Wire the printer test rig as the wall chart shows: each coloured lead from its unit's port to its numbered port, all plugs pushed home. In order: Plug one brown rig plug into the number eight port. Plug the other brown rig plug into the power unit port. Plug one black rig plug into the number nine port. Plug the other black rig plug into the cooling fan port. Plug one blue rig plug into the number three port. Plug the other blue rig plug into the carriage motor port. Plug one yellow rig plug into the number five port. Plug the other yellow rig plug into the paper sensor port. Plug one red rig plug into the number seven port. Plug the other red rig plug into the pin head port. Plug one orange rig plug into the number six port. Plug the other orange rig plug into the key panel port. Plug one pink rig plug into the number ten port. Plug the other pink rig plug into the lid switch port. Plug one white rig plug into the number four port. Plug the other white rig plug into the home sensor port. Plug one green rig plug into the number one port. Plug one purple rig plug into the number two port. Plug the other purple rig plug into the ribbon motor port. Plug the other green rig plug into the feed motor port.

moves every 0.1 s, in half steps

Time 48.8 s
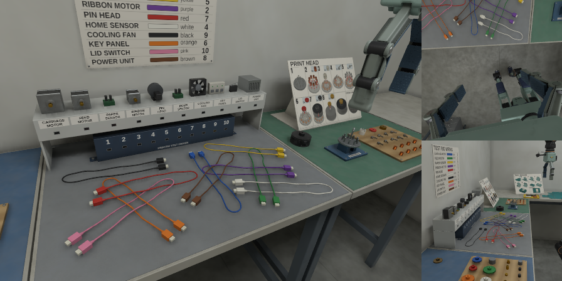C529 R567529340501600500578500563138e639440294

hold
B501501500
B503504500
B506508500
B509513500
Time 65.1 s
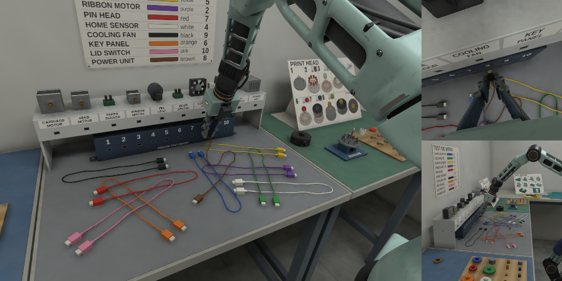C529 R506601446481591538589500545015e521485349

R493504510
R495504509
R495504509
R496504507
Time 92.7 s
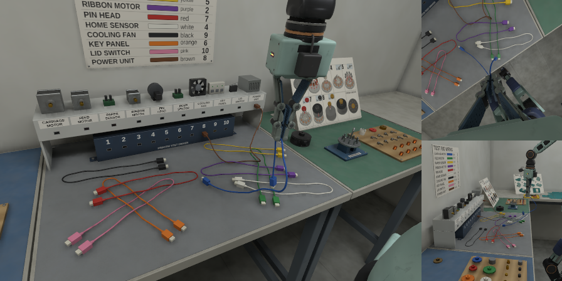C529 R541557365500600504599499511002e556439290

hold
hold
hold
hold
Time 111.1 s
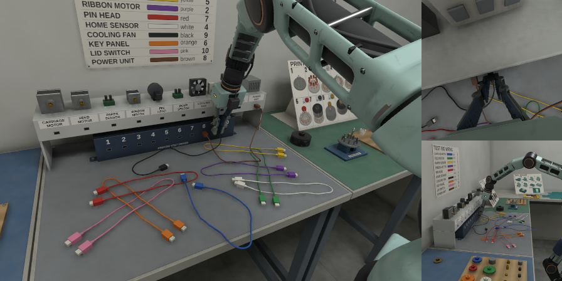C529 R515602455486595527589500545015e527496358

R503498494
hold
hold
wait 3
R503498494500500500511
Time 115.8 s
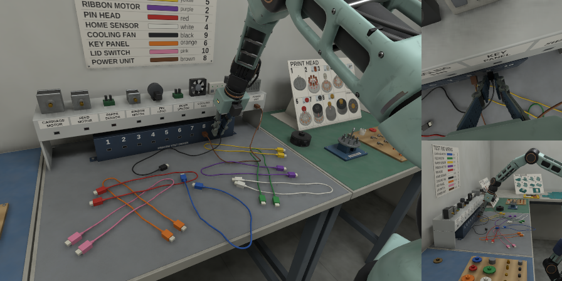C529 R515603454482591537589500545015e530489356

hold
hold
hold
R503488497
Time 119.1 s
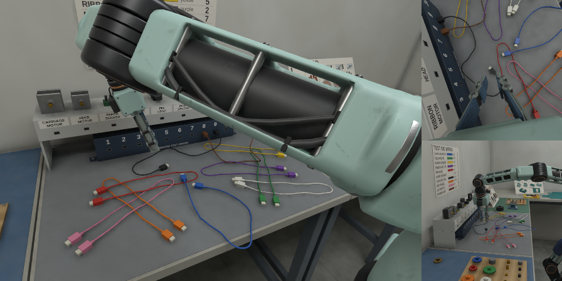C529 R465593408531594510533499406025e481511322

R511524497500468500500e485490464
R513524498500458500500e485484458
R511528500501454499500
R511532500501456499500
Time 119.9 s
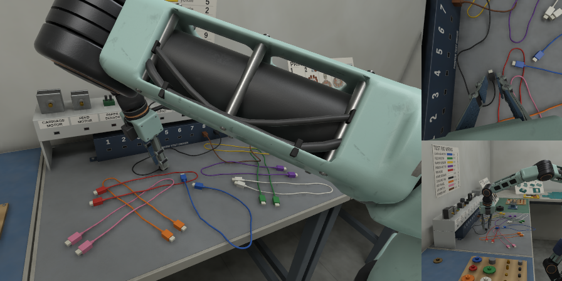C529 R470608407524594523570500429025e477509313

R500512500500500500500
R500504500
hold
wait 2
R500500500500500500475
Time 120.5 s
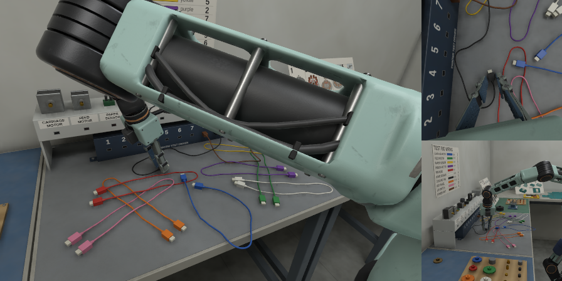C529 R470610407524594523570500429025e477510313

hold
hold
hold
hold
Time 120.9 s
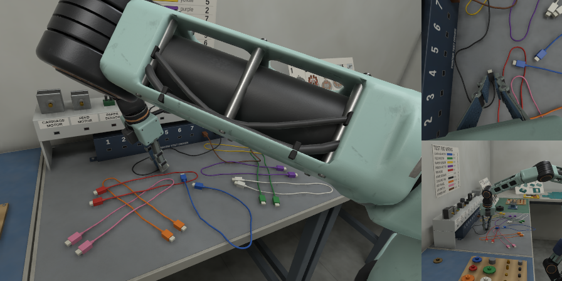C529 R470610407524594523570500429015e477510313

hold
R500490500
R500470500
R503444503500494500500
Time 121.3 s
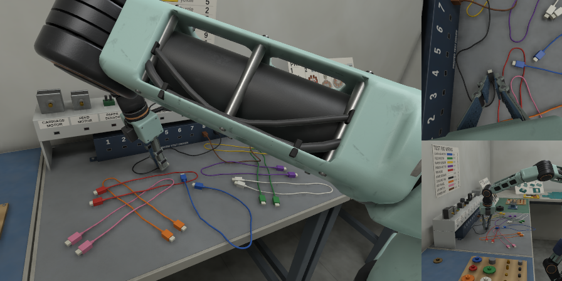C529 R470607407524594523570500429015e478508313

R510422507500486500500e511448488
R524410515499474499500e520434488
R539406526499460499500e531420497
R552414539500452500500
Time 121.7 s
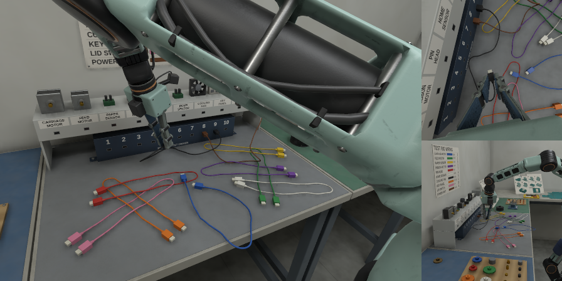C529 R475588410519594527583500445015e482493310

R559430545500450500500
R565446551500446500500
R568462557500446500500
R571474562500444500500
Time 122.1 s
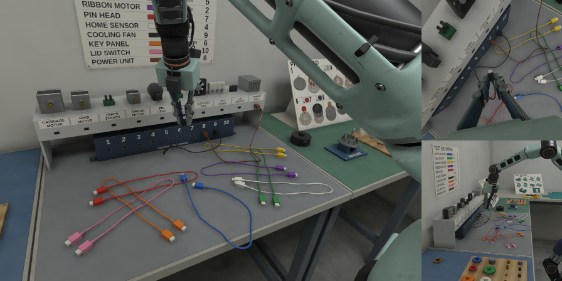C529 R489576421506595532598500481015e496477318

R569486564500442500500
R561498564500444500500e574482568
R552508564501446499500e566502569
R539518560501450499500e561512567
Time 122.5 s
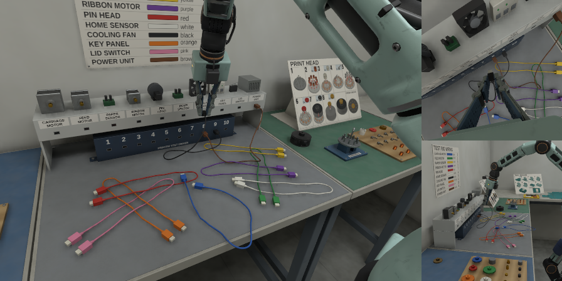C529 R503575435493595531597500524015e512472333

R525522549501458501500e548520560
R509520539501472501500
R496518530500488500500
R493512519
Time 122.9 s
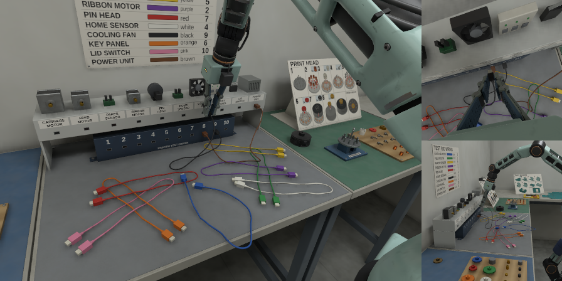C529 R505579444485595528590501544015e519478344

R497506509
R501500501501500501500
hold
hold
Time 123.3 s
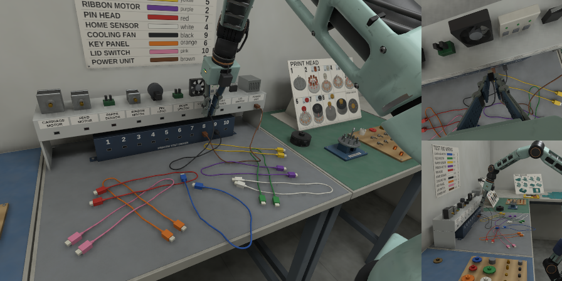C529 R505580445485595529590501545015e520479344

R499502499
hold
hold
hold
R499502504
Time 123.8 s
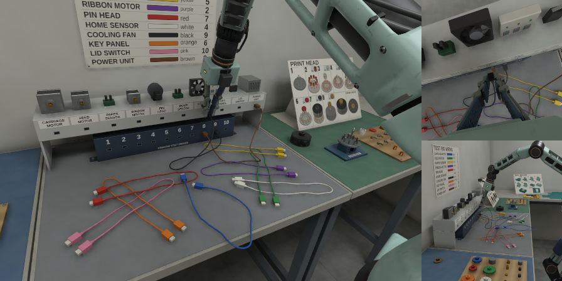C529 R505580445485595529590501545015e519479344

R495504509
R493506510
R495506509501500499500
R496506507
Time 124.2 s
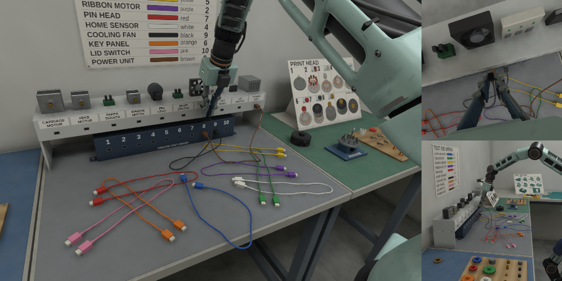C529 R504581447485595529590500545015e519481346

R495504509
R493502513
R492504517
R491504521
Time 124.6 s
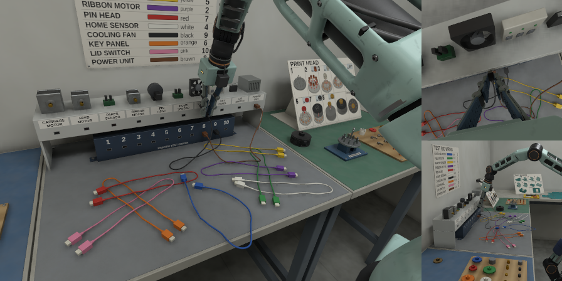C529 R504581448486595528589500545015e519483347

R488504524
R488506524
hold
hold
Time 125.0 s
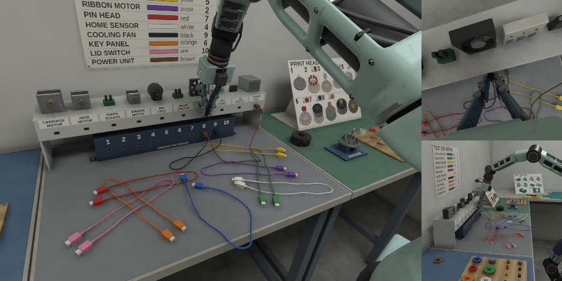C529 R503581450486595527589500545015e519485348

hold
R495504509
R500502500
R501502496
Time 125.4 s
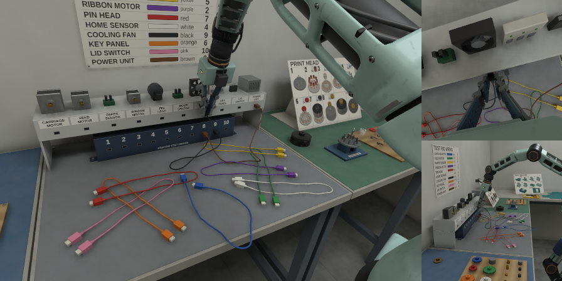C529 R503581450486595529589500545015e519484347

R503500494
hold
hold
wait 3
R503500494497500500511
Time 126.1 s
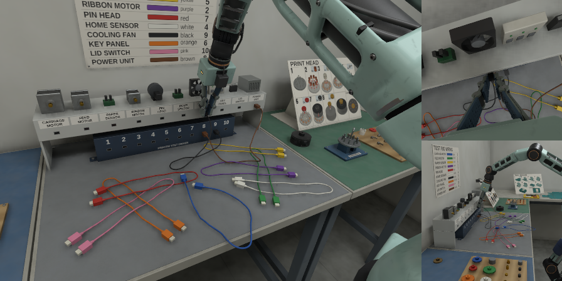C529 R503581449485594530589500545015e519483347

hold
hold
hold
R499500501
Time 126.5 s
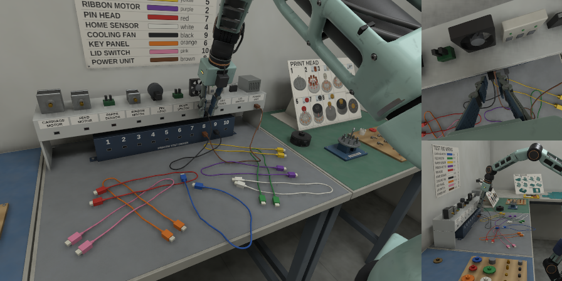C529 R503581449485595529589500545026e519483347

R499500504503500500500
R499502504504500501500
R500502500507500504500
R501502499509500505500
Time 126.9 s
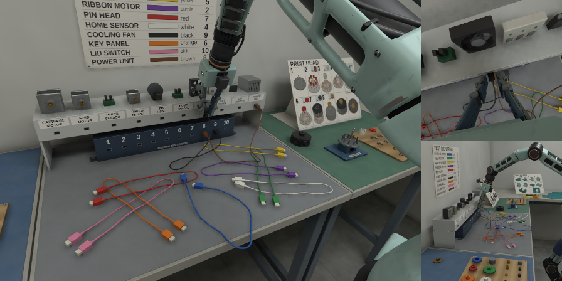C529 R503582449484593533589500545026e519481346

R504502496509500505500
R503502497507500504500
hold
hold
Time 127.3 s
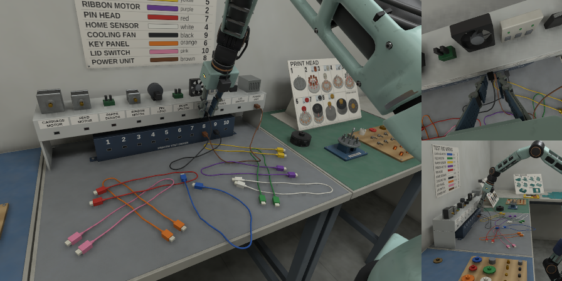C529 R503582449481591536589500545026e521478345

hold
hold
hold
R500500500500500500474
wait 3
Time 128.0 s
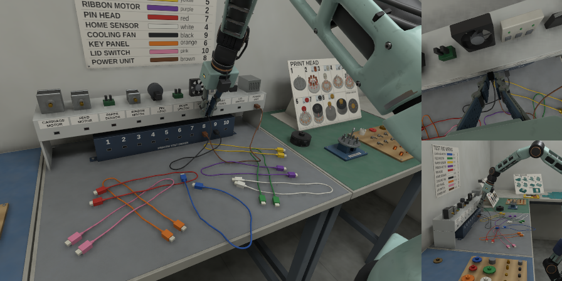C529 R503582449482591536589500545016e521478345

hold
hold
R499500501
R497502506
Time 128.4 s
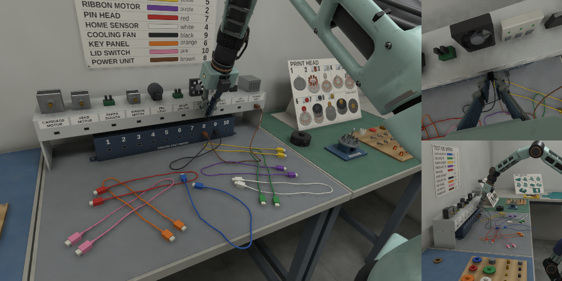C529 R503582449482591536589500545015e521478345

R493504510
R490504519
R488504521
hold
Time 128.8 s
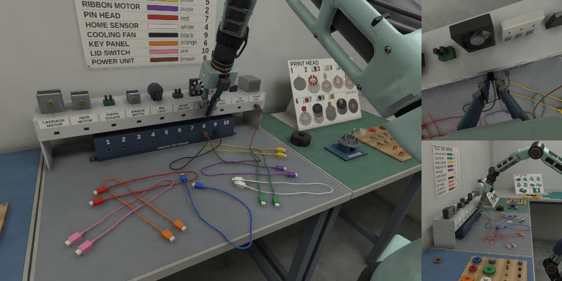C529 R503582449482592534589501545015e520480346

R488506521
hold
R492504517
R496504507
R499502501
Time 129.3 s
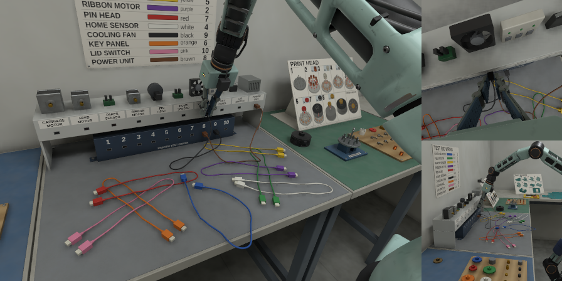C529 R503582449482592535589501545015e521479345

R501500499
R500500497
hold
hold
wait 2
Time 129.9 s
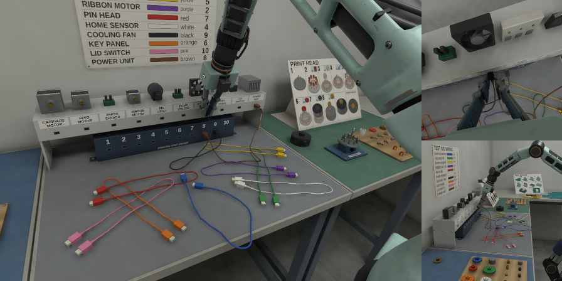C529 R503582449482591536589500545015e521478345

hold
R503500497500500500510
hold
hold
hold
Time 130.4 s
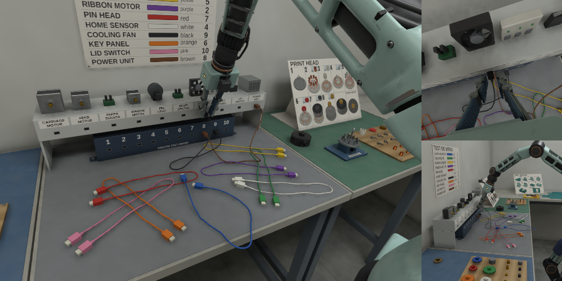C529 R504582448482591536589500545025e521478345

R501492496
R504478487
R505466469499502499500
R503460445497508497500
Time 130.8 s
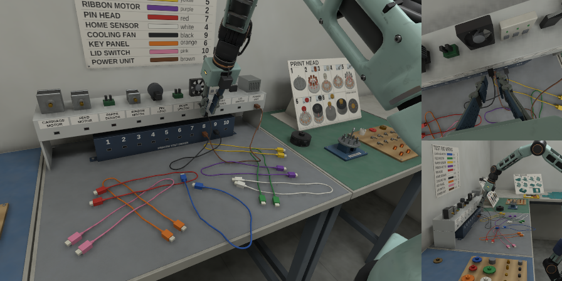C529 R504578445482591536590500544025e521474341

R496468421496514496500e475452431
R484482401494516497500e469454420
R475500393494516497500
R469514390494514497500
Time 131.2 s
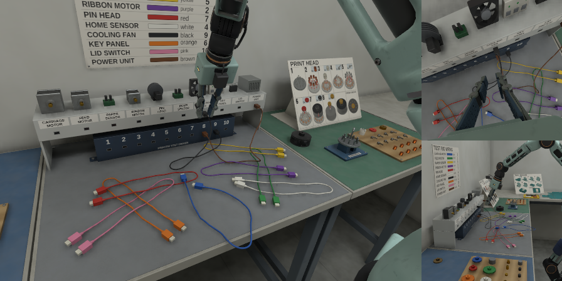C529 R501574425487593535594500534025e516463325

R468526395494512497500
R465538400493512499500
R466552409493510499500
R469562420496508499500
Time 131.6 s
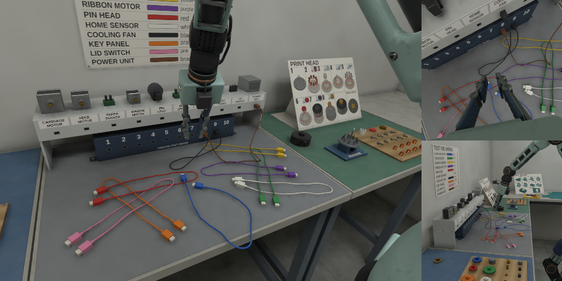C529 R494582403491594533597500526025e511460312

R478564440
R484564459497502500500
R492554479
R497542489
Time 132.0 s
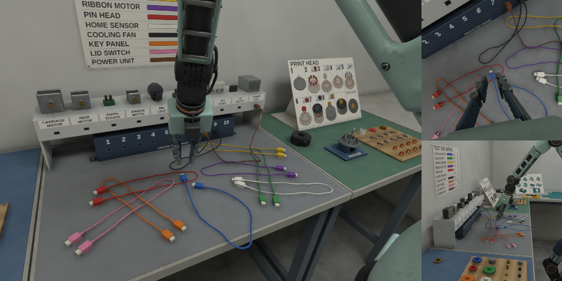C529 R490595393493594532597500523025e506463313

R500524497
R500510500
R499502501500500500500
hold
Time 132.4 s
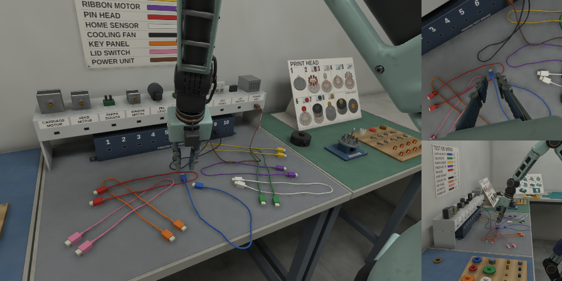C529 R490598393493595532597500523025e506465315

hold
hold
R497510509504496501500
R495522517511492503500
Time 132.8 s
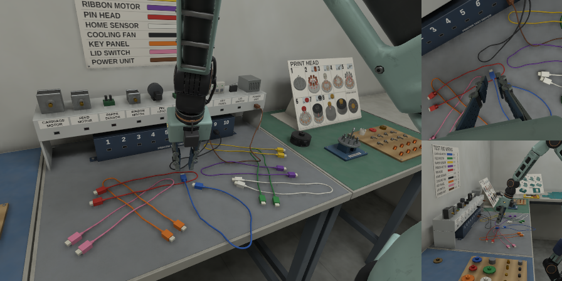C529 R489599393492594533597500525025e506465316

R495536520511492503500
R495544517509494503500
R496538510
R500526503
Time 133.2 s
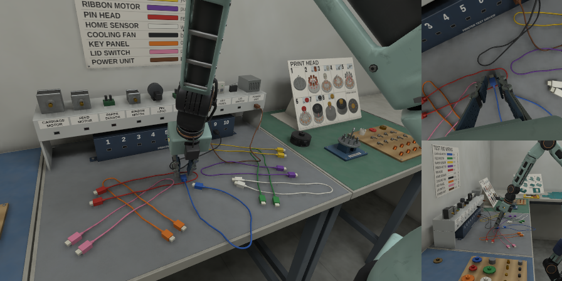C529 R488608397489592538596499529025e510468326

R501512493
R504504490
R504500487
R504500487
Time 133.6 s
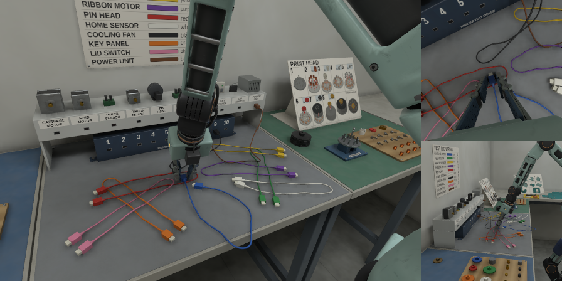C529 R489609395489592538596500529025e512468327

hold
hold
hold
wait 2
R500500500500500500475
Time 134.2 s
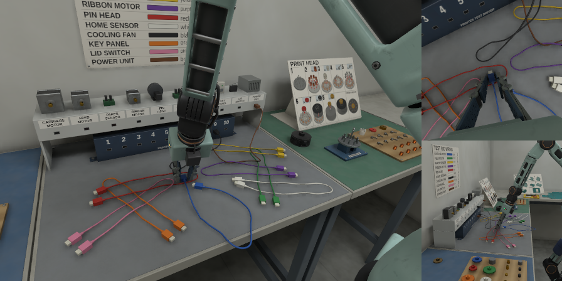C529 R489609394489592538596500529025e512468327

hold
hold
hold
hold
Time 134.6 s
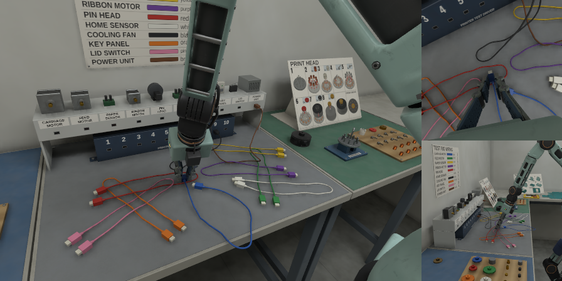C529 R489609394489592538596500529015e512468327

hold
R500488500
R500470500
R492446503500498500500
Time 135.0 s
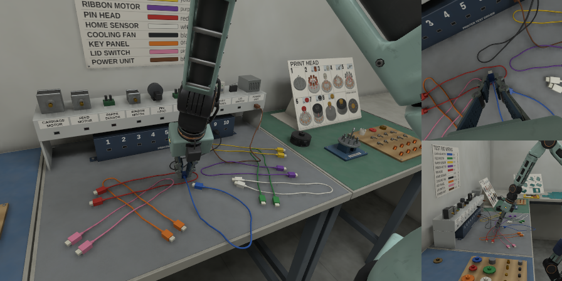C529 R489605394489592538596500529015e512466325

R478424512500494500500
R455416524503490500500e472484434
R431422537503488500500e461504448
R413432547503488500500
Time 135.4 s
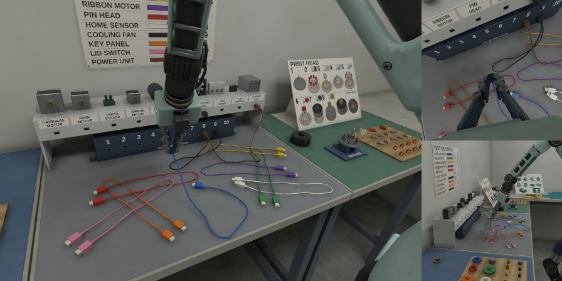C529 R478587401485591538593500536015e507463312

R408440556503488500500
R407452563503488503500
R407462568503488503500
R429500562503492503500
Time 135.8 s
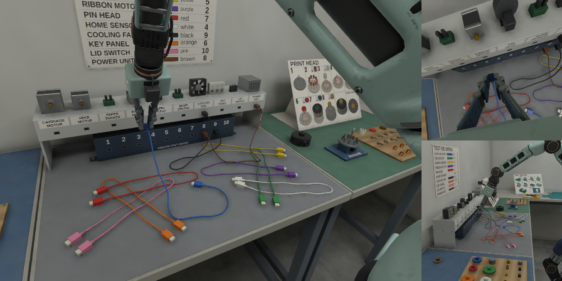C529 R458578415482591538590499544015e499471314

R458558540
R485592522
R496588510
R499570504e488536521
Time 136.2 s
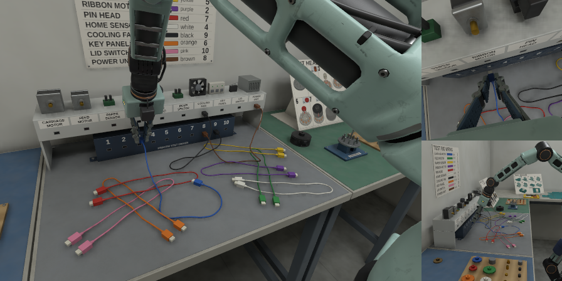C529 R454595419481591538589500545015e494483323

R499550501
R500528503
hold
hold
